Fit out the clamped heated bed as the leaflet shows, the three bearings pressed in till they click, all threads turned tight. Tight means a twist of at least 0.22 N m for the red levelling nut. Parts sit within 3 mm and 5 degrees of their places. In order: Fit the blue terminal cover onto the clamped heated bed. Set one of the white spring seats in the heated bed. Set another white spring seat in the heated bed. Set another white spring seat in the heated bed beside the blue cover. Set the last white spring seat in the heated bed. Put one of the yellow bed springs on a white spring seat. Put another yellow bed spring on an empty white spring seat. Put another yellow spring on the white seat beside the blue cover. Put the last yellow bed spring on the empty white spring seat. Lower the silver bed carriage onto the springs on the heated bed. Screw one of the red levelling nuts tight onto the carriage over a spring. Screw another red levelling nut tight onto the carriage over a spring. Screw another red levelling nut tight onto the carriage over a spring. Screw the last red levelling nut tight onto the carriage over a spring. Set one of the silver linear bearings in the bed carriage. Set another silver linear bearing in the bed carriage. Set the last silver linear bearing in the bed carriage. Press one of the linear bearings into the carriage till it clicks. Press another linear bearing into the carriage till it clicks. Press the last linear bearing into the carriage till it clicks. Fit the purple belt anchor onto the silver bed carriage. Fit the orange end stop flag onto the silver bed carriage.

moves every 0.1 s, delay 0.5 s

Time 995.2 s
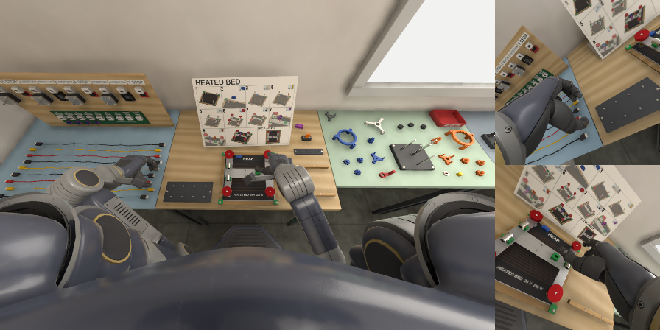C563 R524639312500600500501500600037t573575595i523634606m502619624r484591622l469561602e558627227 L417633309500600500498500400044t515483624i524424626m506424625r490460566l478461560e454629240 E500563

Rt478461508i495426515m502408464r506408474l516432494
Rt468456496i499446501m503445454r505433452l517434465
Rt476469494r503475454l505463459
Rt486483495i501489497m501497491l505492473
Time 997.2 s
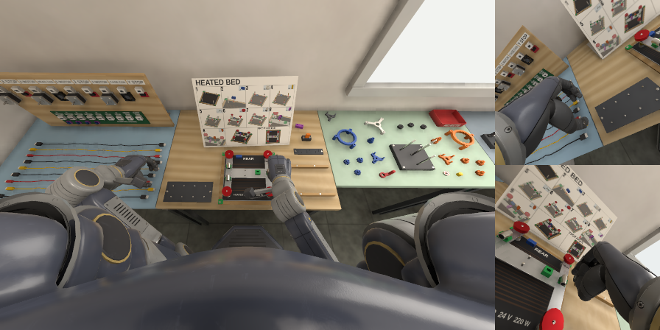C563 R525645321501593536501464593000t521544581i517548625m506543575r490540566l477539559e562620210 L417633309500600500498500400044t515483624i524424626m506424625r490460566l478461560e454629241 E500563

hold
R500507499
R500514499
R501512499
R501507500
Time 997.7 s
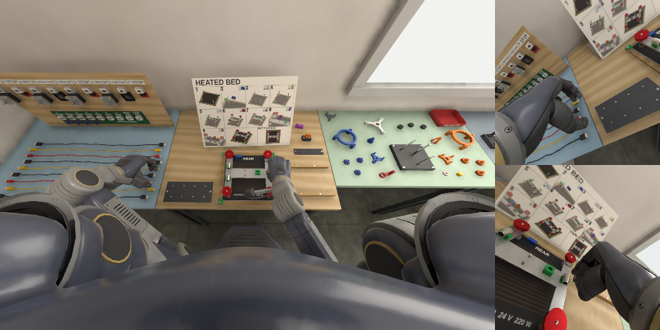C563 R525647321501593536502464593000t521544581i517548625m506543575r490540566l477539559e562620209 L417633309500600500498500400044t515483624i524424626m506424625r490460566l478461560e454629241 E500563

R501504500
R500502499
R500503499500500499500i500498499
R500505499
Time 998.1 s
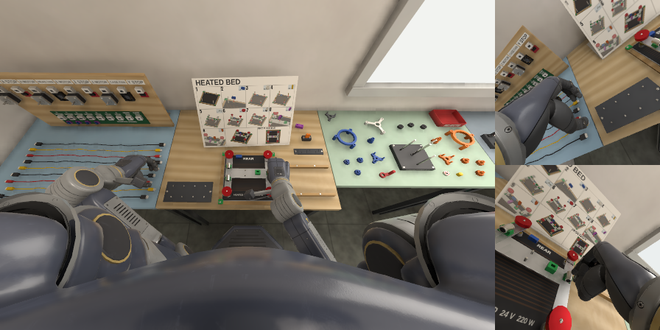C563 R525651321501593536502464593000t521544581i517548625m506543575r490540566l477539559e561620209 L417633309500600500498500400044t515483624i524424626m506424625r490460566l478461560e454629241 E500563

R501508499i500499500
R501512498
R501515498i500499500
R501518499i500501500
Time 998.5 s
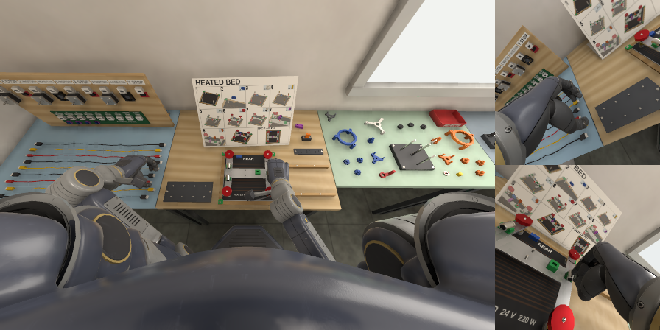C563 R525652321501593537502463593000t521544581i517548624m506543575r490540566l477539559e561619209 L417633309500600500498500400044t515483624i524424626m506424625r490460566l478461560e454629241 E500563

R501521500
R501524500i500502501
R501524499
Ri499502501
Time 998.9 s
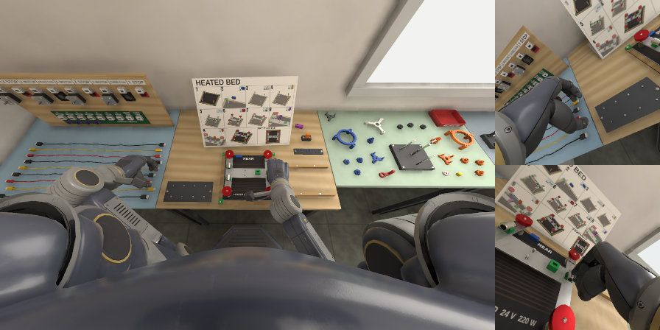C563 R525652322501592538501462592000t521544581i517547624m506543575r490540566l477539559e561619209 L417633309500600500498500400044t515483624i524424626m506424625r490460566l478461560e454629241 E500563

Ri500502501
Ri500501500
hold
Ri500501500
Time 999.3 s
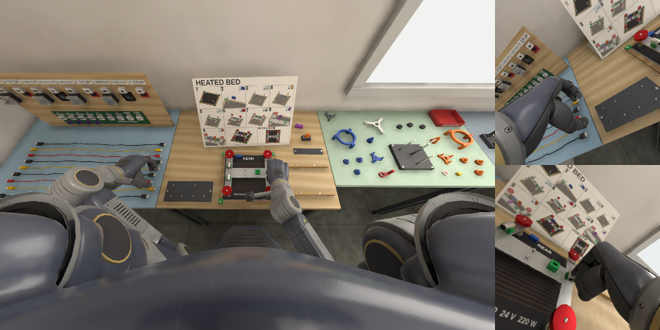C562 R525653323500592540502460592000t521544580i517547624m506543575r490540566l477539559e561619210 L417633309500600500498500400044t515483624i524424626m506424625r490460566l478461560e454629242 E500563

R501522500i500501500
R501512500
R500501500
R494491502i500501500
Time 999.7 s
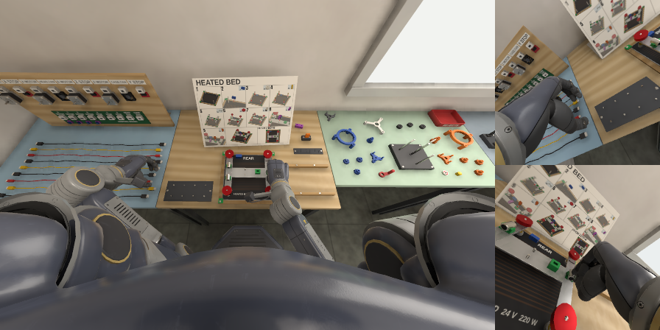C562 R525653323500591540502460591000t521544580i517548624m506543575r490540566l477539559e561619209 L417633310500600500498500400044t515483624i524424626m506424625r490460566l478461560e454629242 E500563

R485483503
R470486504i500501500
R456494505
R450499507i500501500
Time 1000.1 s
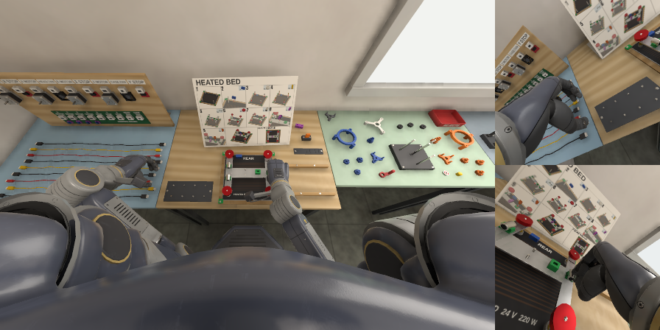C563 R525652322501592538502462592000t521544580i517548624m506543575r490540566l477539559e561619209 L417633309500600500498500400044t515483624i524424626m506424625r490460566l478461560e454629241 E500563

R449499509i500501500
R450500509i499503501
R452501507
R462504505i500502501
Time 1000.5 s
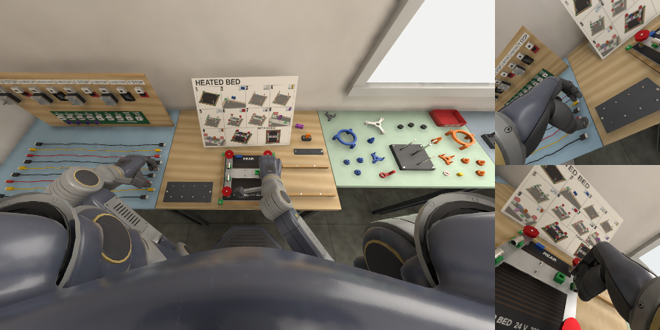C563 R515647323501593536501464593000t521543580i518545624m506543575r490540566l477539559e560623215 L416633309500600500498500400044t515483624i524424626m506424625r490460566l478461560e454629241 E500563

R474507503i500502501
R487509501
R496508499
R500506499
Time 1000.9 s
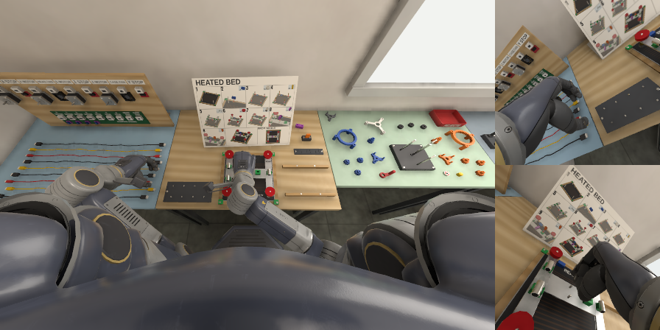C563 R493648327502593537502463593000t521543581i518545624m506543575r490540566l477539559e558630241 L417633309500600500498500400044t515483624i524424626m506424625r490460566l478461560e454629240 E500563

R501504499
R502503499
R501503499
R501506499i499501500
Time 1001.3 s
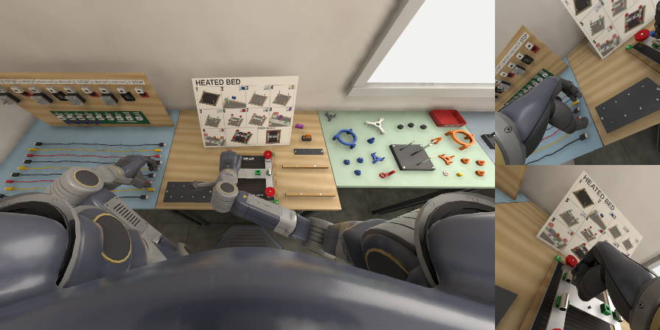C563 R483651329502593537501463593000t521544580i518547624m506543575r490540566l477539559e554629257 L417633309500600500498500400044t515483624i524424626m506424625r490460566l478461560e455629240 E500563

R501510500
R502513499i499502501
R502517499
R502521500
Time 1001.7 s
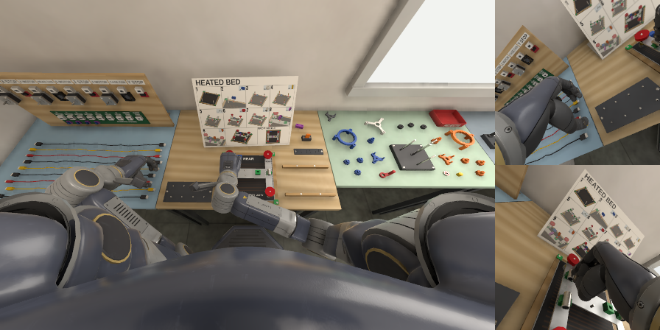C563 R482652329501593537501463593000t521544580i518547624m506543575r490540566l477539559e554629257 L417633309500600500498500400044t515483624i524424626m506424625r490460566l478461560e454629240 E500563

R502524500
hold
hold
R502524502
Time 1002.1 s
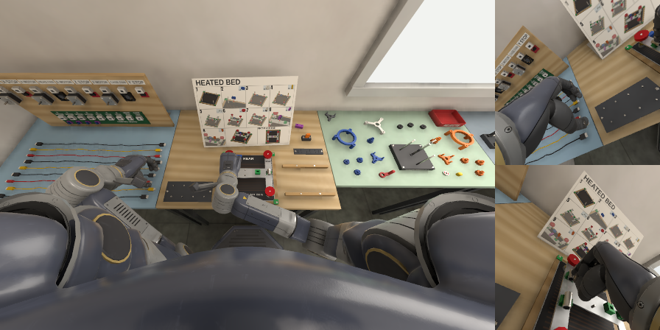C563 R482652330500592538502462592000t521544580i517547624m506543575r490540566l477539559e554629257 L416633309500600500498500400044t515483624i524424626m506424625r490460566l478461560e454629241 E500563

hold
Ri500499500
hold
R502522502
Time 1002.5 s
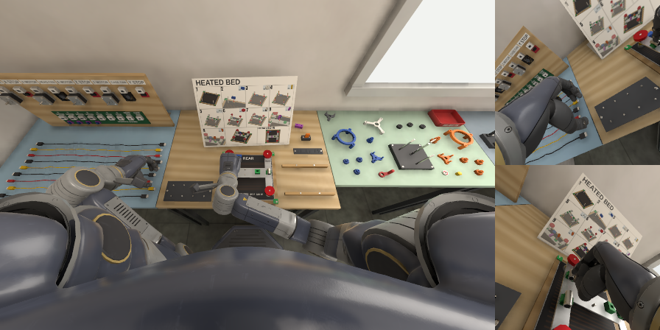C562 R482652330500592540502460592000t521544580i517549625m506543575r490540566l477539559e554629258 L416633309500600500498500400044t515483624i524424626m506424625r490460566l478461560e454629242 E500563

R502511502i500501500
R502499500
R502490493
R502483481
R501488469i500502501
R501499464
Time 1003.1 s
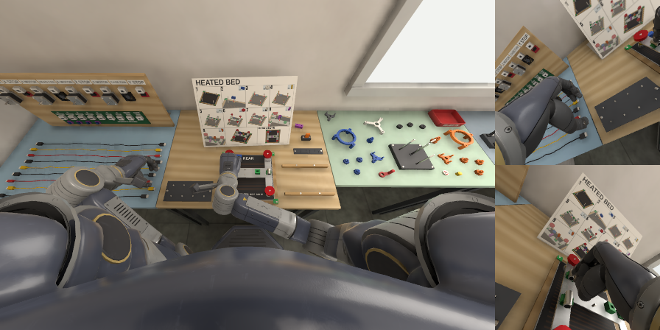C562 R482652330500592540502460592000t521544580i517548625m506543575r490540566l477539559e554629258 L416633309500600500498500400044t515483624i524424626m506424625r490460566l478461560e454629242 E500563

R501507475i500502501
R500511490
R500510498
R500506500
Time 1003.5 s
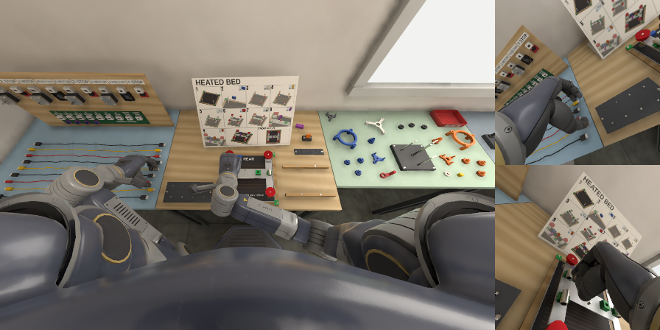C563 R483648325501593536502464593000t521544580i518546624m506543575r490540566l477539559e555629255 L417633309500600500498500400044t515483624i524424626m506424625r490460566l478461560e455629240 E500563

R501503500
R501503499
R501506499i499500500
R501509499
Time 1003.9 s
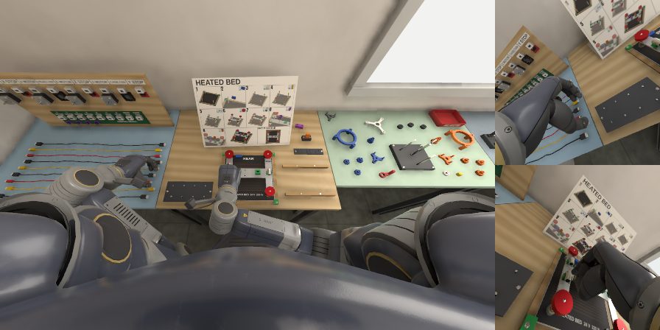C563 R482651315501593537502463593000t521544580i518548625m506543575r490540566l477539559e556630251 L417633309500600500498500400044t515483624i524424626m506424625r490460566l478461560e454629241 E500563

R501513500
R501517500
R502520500
R502523500
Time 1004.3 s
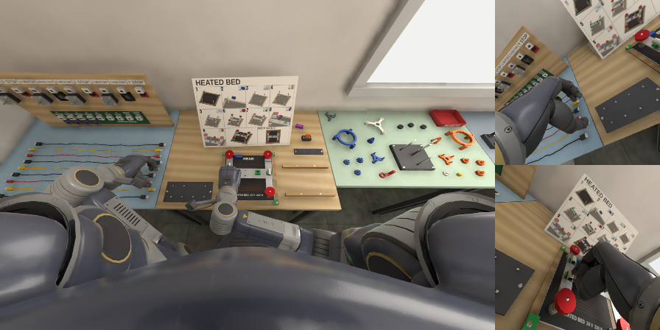C563 R482652315501593537501463593000t521544580i518548625m506543575r490540566l477539559e556630250 L417633309500600500498500400044t515483624i524424626m506424625r490460566l478461560e454629241 E500563

R502524501
hold
hold
Lt500501500i500498500m500501500
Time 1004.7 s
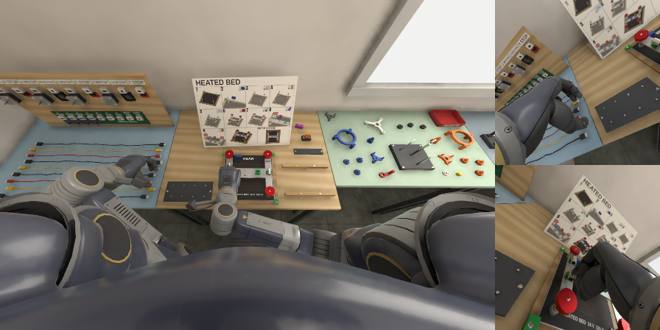C563 R482652316500592539502461592000t521544580i517548625m506543575r490540566l477539559e556630251 L416633309500600500498500400044t515483624i524424626m506424625r490460566l478461560e454629241 E500563

Lt499507501i498491501m499511495
Ri500498499 Lt499517501i495481501m499525479
Lt500525499i493477499m500530460
Ri500497499 Lt501522498i494481497m501520462
